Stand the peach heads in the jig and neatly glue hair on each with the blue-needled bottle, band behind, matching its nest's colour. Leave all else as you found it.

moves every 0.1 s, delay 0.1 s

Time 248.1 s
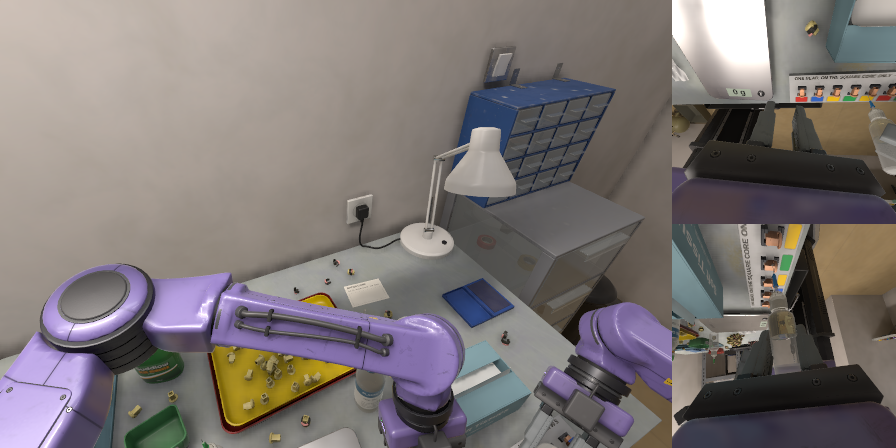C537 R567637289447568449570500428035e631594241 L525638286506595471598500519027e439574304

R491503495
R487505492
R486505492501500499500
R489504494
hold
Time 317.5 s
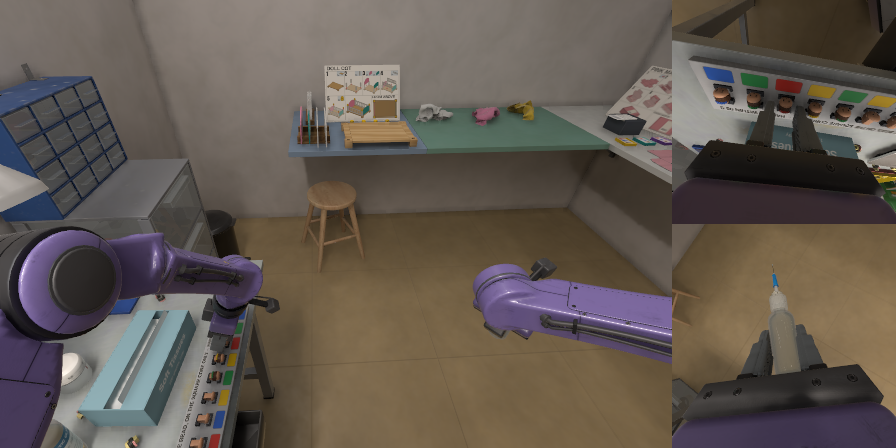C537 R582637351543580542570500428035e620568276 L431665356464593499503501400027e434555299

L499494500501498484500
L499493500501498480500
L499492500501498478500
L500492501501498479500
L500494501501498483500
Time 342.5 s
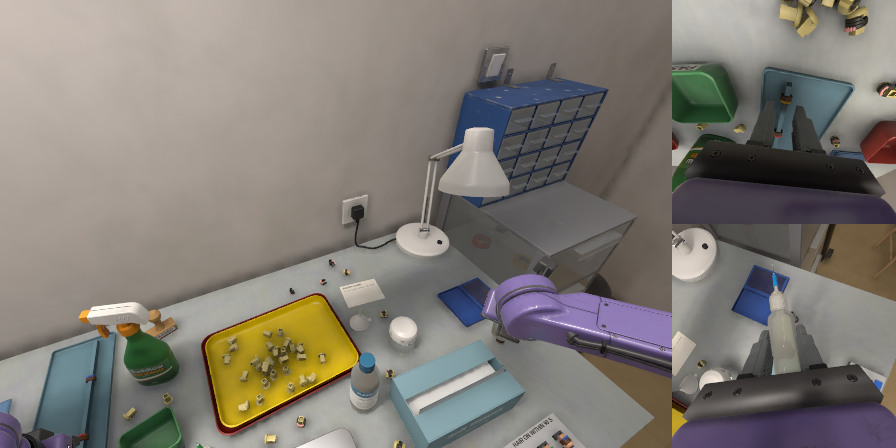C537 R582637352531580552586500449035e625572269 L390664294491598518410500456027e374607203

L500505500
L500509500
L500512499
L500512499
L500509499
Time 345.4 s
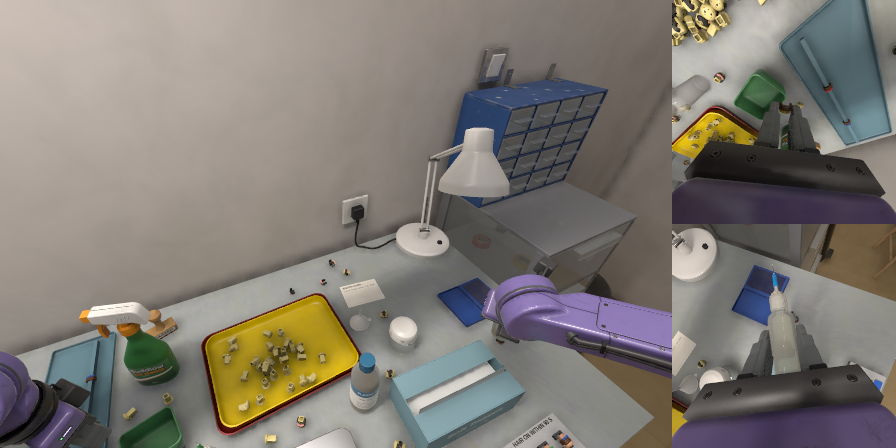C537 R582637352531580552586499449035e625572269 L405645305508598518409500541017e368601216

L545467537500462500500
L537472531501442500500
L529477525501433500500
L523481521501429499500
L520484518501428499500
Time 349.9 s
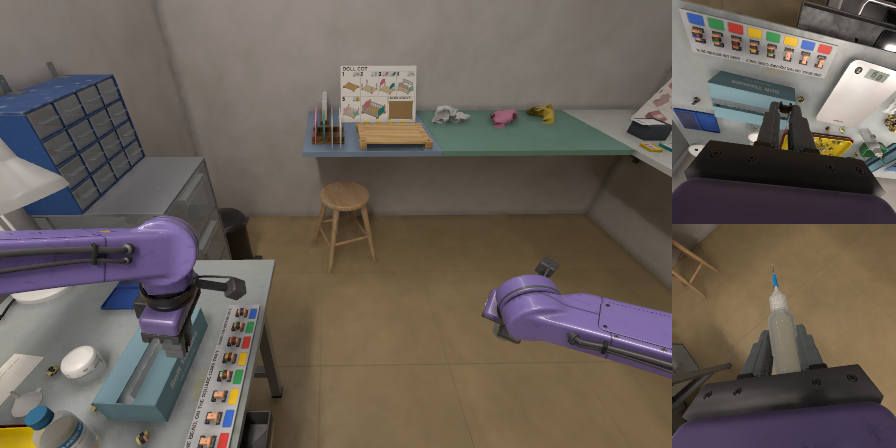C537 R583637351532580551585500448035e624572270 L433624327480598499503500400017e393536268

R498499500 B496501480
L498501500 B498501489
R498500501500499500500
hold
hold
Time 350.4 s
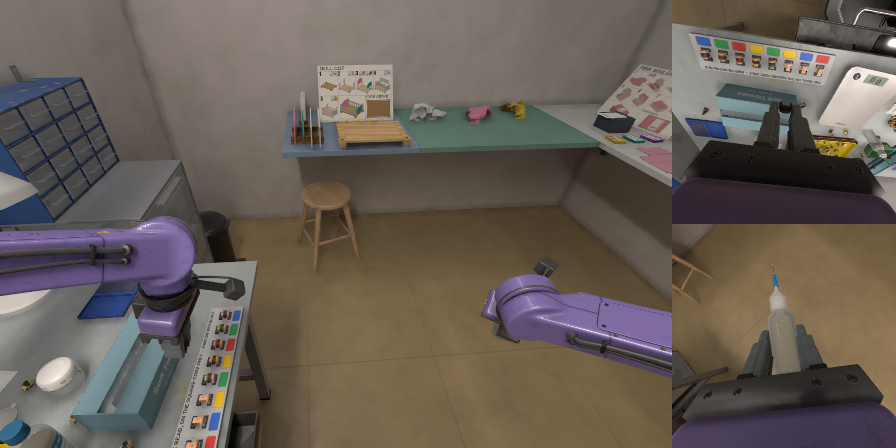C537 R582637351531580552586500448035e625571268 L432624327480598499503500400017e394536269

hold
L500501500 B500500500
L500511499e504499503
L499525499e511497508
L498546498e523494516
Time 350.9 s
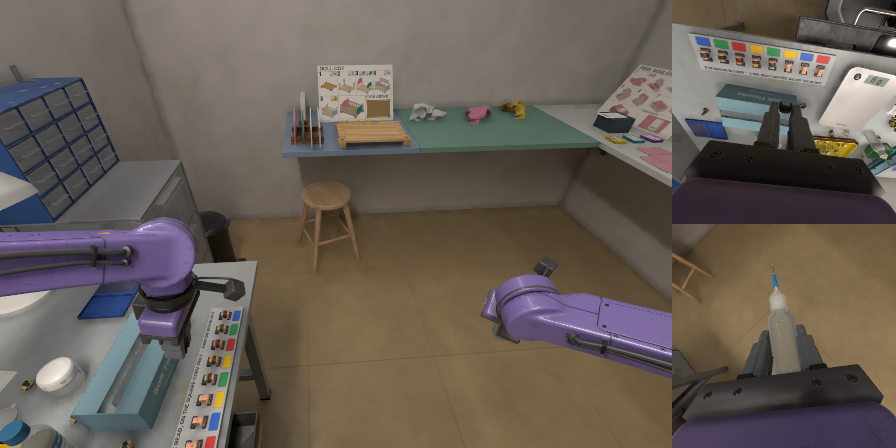C537 R582637352531580552586500449035e625572268 L432625327480598499503500400017e394536269

L497563498e536493525
L497575497500499500500e548497534
L496578497e546507538
L496567498e540513535
L497552498e531514528
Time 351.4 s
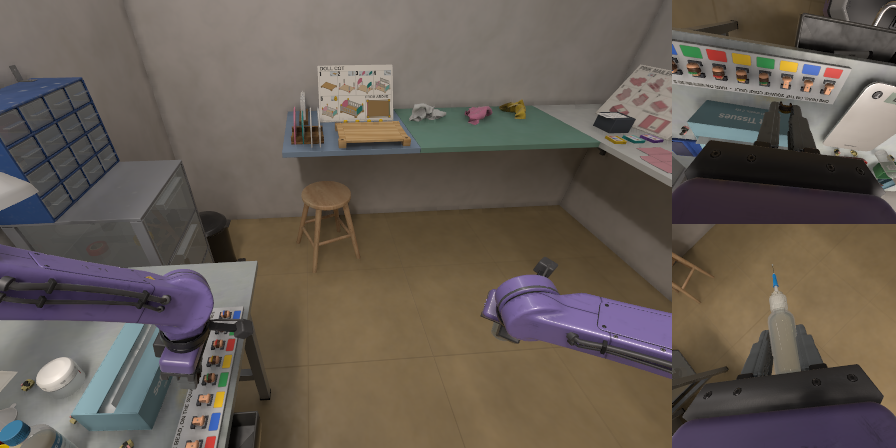C537 R582637352531580552586500449035e625572268 L431651326480598498504499400017e408535279

L498532499e521509517
L499516499
hold
hold
hold
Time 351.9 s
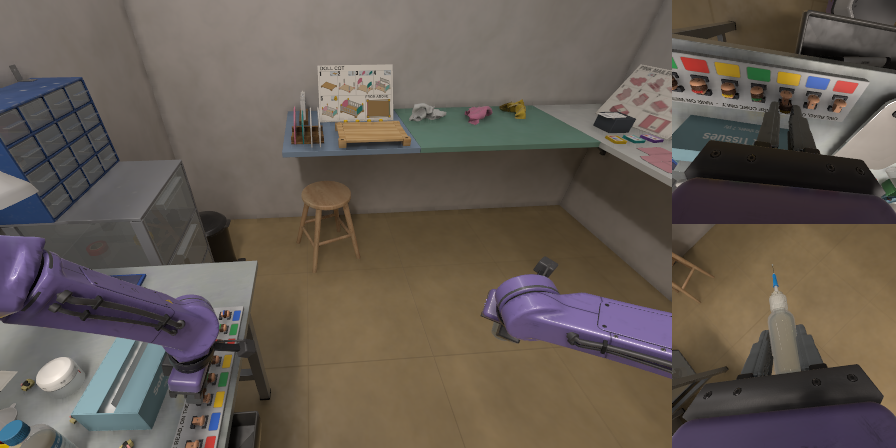C537 R582637352531580552586500449035e625572268 L431661326480598499504500400017e416538286

L500504499500497500500
L500508499501495501500e511501505
L500510499e515502507
L500510500e515501506
L500508500500499500500e511502505
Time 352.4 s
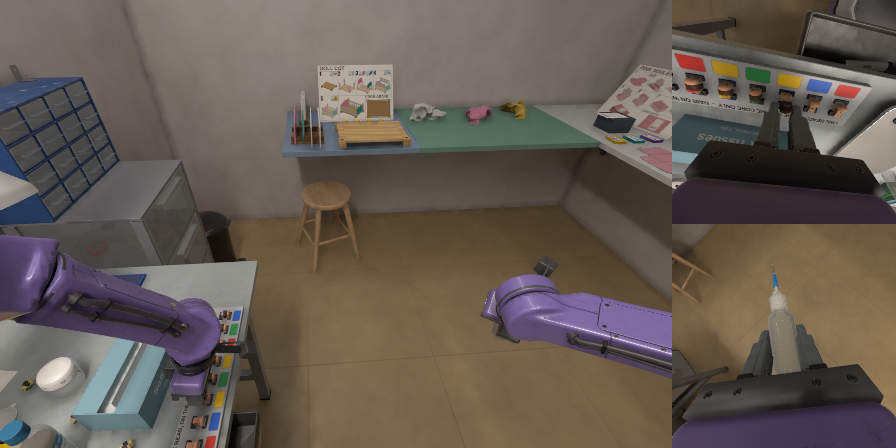C537 R582637352531580552586500449035e625572268 L431664325479598499508500400017e418539287

L501507500
L500507500
L500508500
L500506500
hold
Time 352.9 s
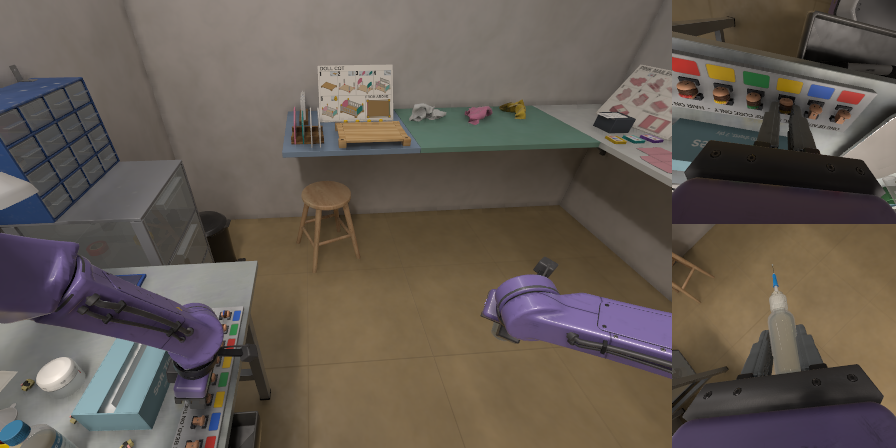C537 R582637352531580552586500449035e625572268 L431667326480598498508500400017e422540289

hold
hold
L500500500
hold
hold
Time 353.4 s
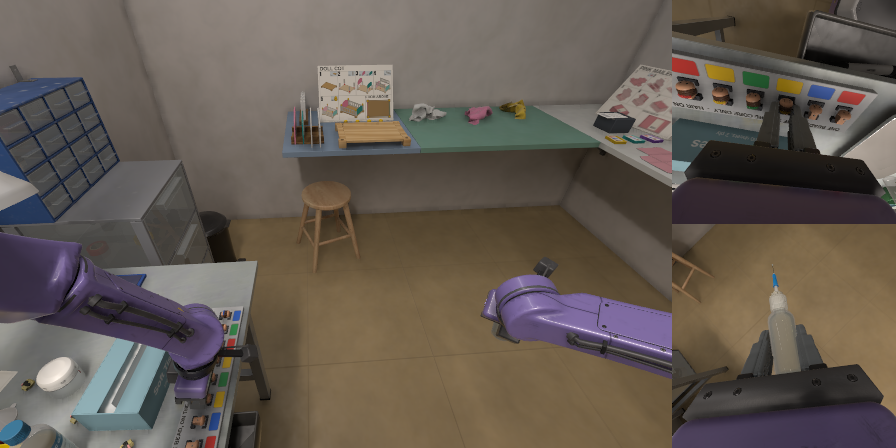C537 R582637352531580552586500449035e625572269 L431667326479598499508500400017e422540290

hold
hold
hold
hold
hold
L500500500500500500510
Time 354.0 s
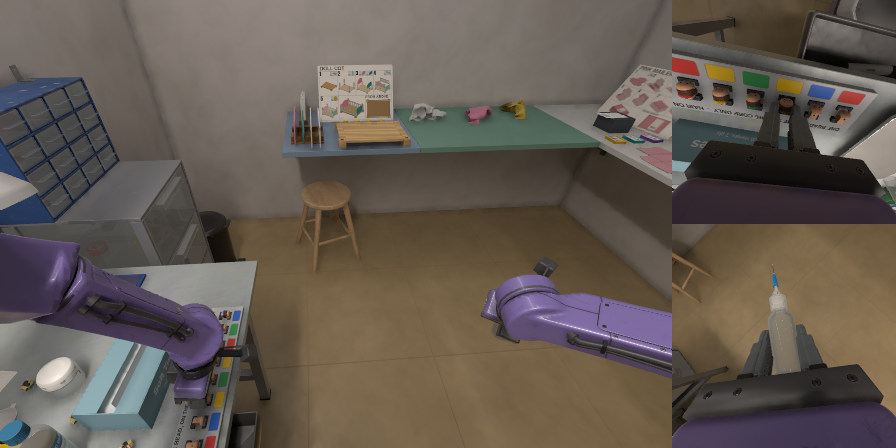C537 R582637352531580552586500449035e625572268 L431667325480598498508500400017e422540289

hold
hold
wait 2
L500498500
L500494500
L501489500
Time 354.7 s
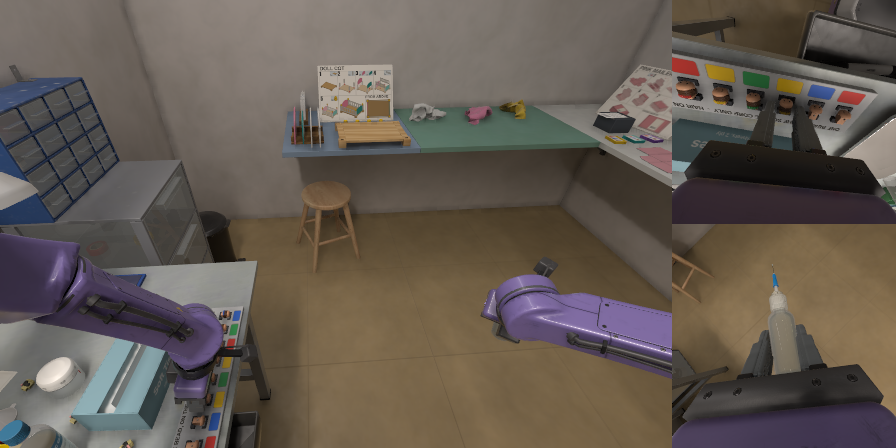C537 R582637352531580552586500449035e625572268 L431667325480598498508500400027e422540289

L501484500
L498480504500504498500
L494478511500510496500
L487471523499522493500e453500481
L481462535498534490500e436508476
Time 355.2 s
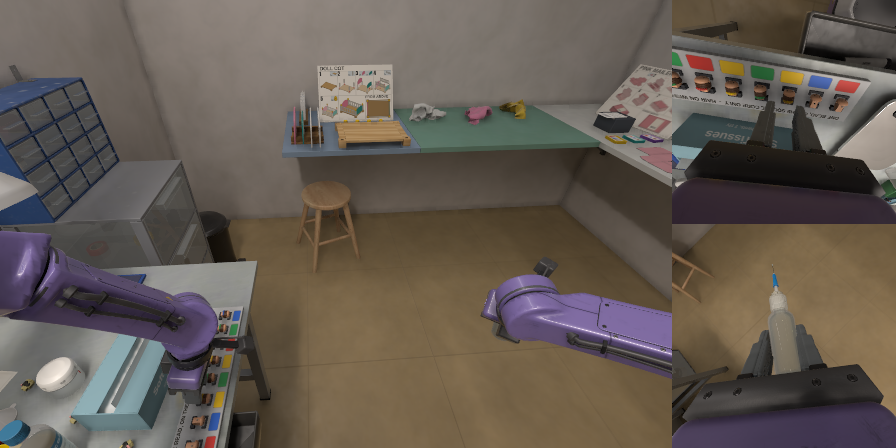C537 R582637352531580552586500449035e625572268 L430660327482598500503500400027e418537286

L475455543497547489500e428518473
L471455545496557489500e434527477
L467459542495563491500e446532483
L463462540495566493500e460533491
L457461536496565496500e470529493
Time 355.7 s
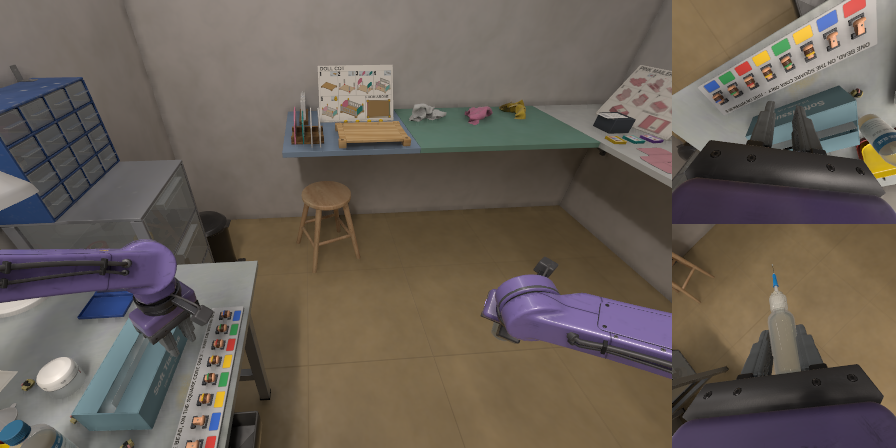C537 R582637352531580552586500449035e625572268 L421644343496600502440499420027e395544277

L450457530498563498500e476523491
L443453519502554500500e475515482
L439451507506542502500e471510469
L437451494512526503500
L437453483516512503500
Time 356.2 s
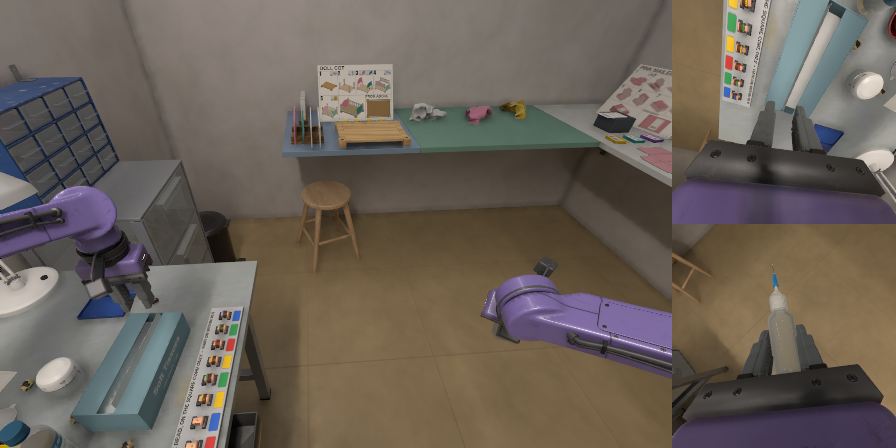C537 R582637352531580552586500449035e625572268 L400626352500600504402501483027e383552272

L438455473518497504500
L440457466519482505500e463529428
L448463467517474505500e469541438
L459471472514471504500e477546455
L472481481510477503500e486538473
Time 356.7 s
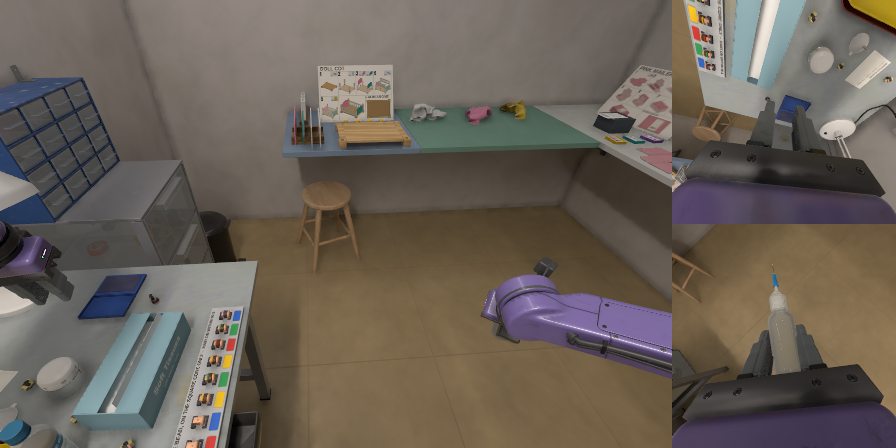C537 R582637352531580552586500449035e625572269 L377609342492596527404500473027e368560247

L484490490505485502500
hold
hold
L500500499
hold
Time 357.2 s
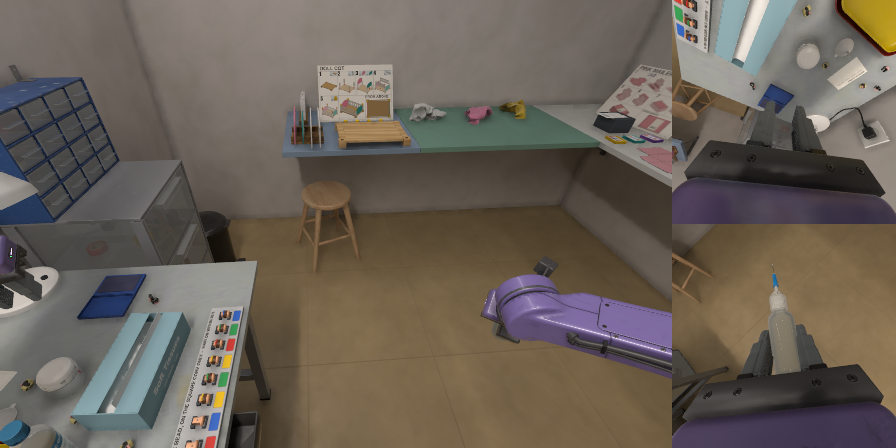C537 R582637352531580552586500449035e625572268 L371605338485594531410500457027e365569240

hold
B501500505
B503500513
B505500523
R499500501 L499501500 B508500532
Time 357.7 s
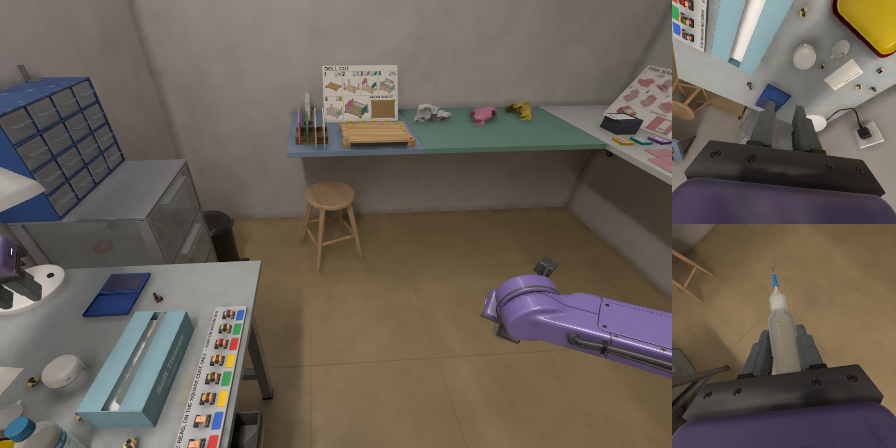C537 R582637352531580552586500449035e625572267 L371605338485594531410500457027e365569241

B510500541
R498500501 B512500549
L499500499 B513501556
B515501563
R499499500 B516501569
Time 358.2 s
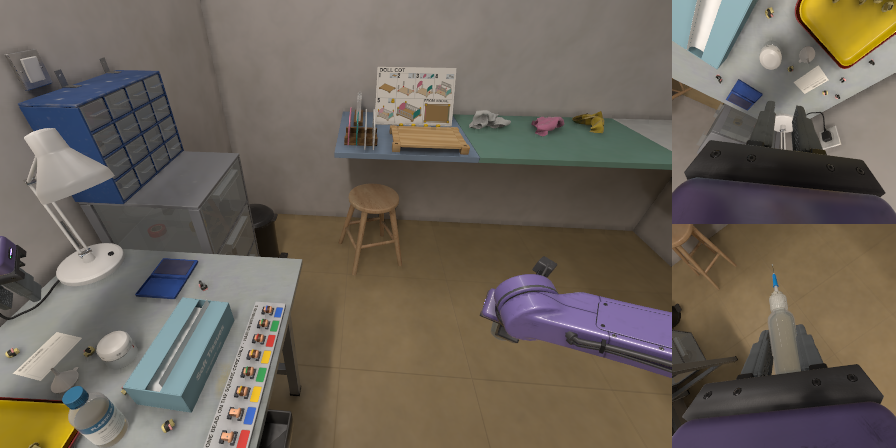C537 R582637352531580552586500449035e626571265 L371605338485594531410500457027e365569242

B518501574
L499501500 B519501579
B520502584
B520502587
R499499500 L499500499 B521502589
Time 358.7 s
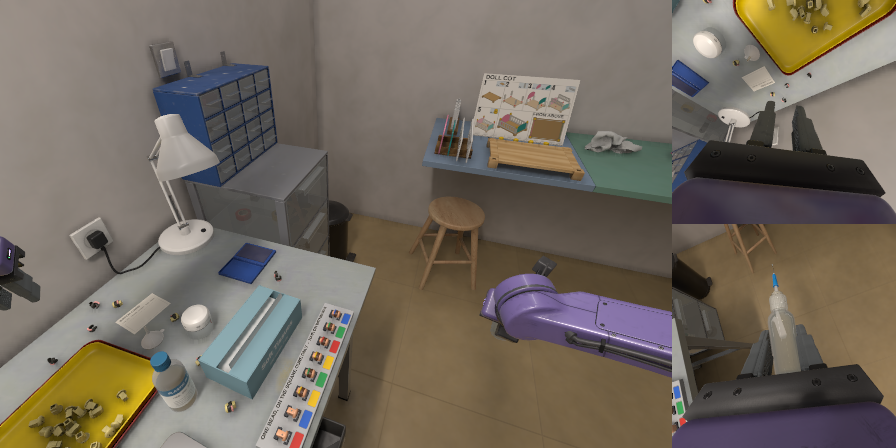C537 R582637352531580552586500449035e626571264 L370605337485594531410500457027e365570242

B521502588
B521502589
B521502588
B521502586
B520502583
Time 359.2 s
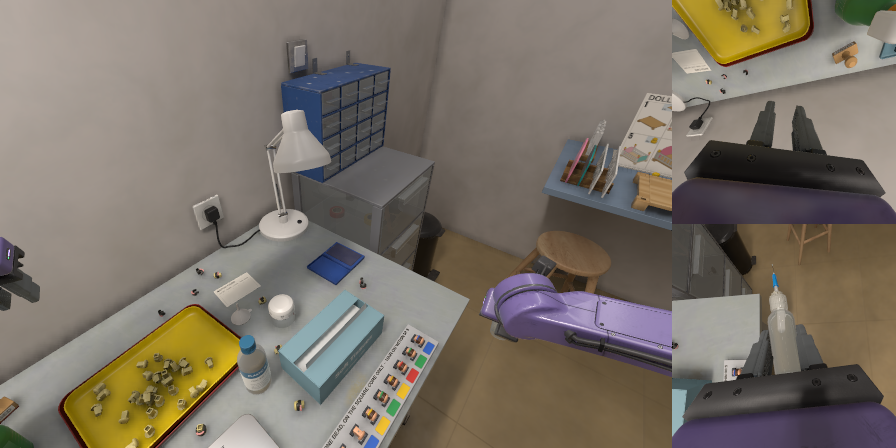C537 R582637352531580552586500449035e626571264 L370605337485594531410500457027e365570242

B519502579
B517502574
B516501568
B515501562
R501500499 B513501556
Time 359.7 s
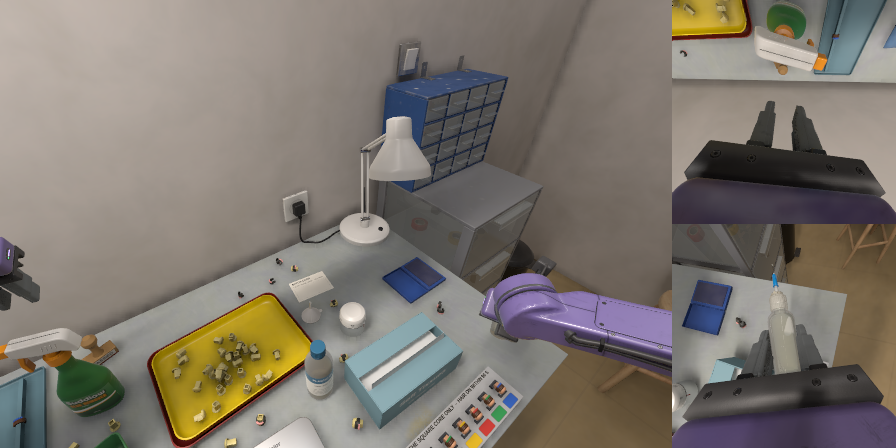C537 R582637352531580552586500449035e626571266 L371606337485594531410500457027e365570241

L501500501 B511501549
B509501541
B508501532
R501500499 B505501523
L501499500 B503501513
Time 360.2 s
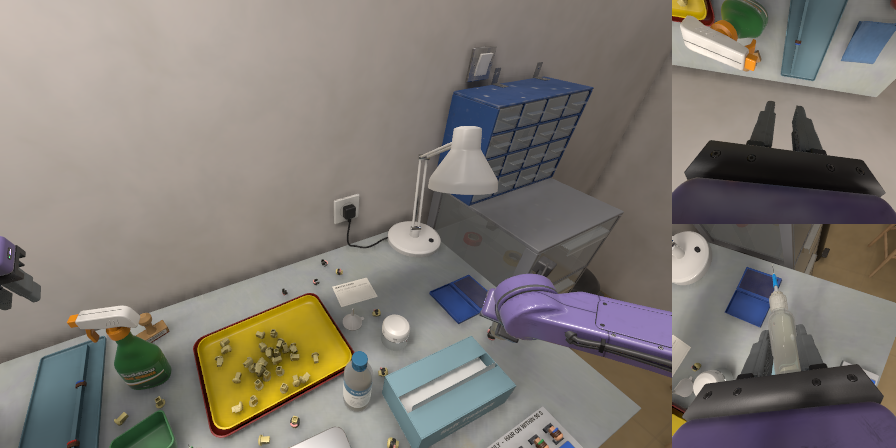C537 R582637352531580552586500449035e625571268 L371606338485594531410500457027e365570240

R502499498 L502499501
L502499500
R501499499
hold
hold
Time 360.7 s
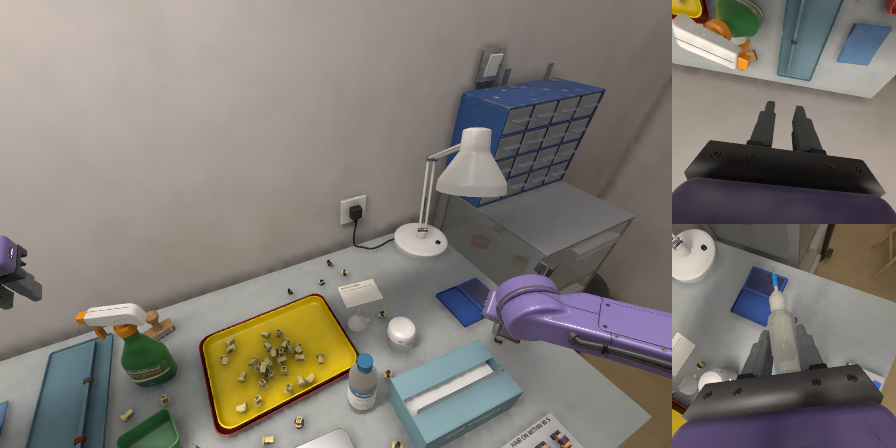C537 R582637352531580552586500449035e625572268 L371605338485594531410500457027e365569240

hold
R500500500
hold
hold
L499512500 B500500500
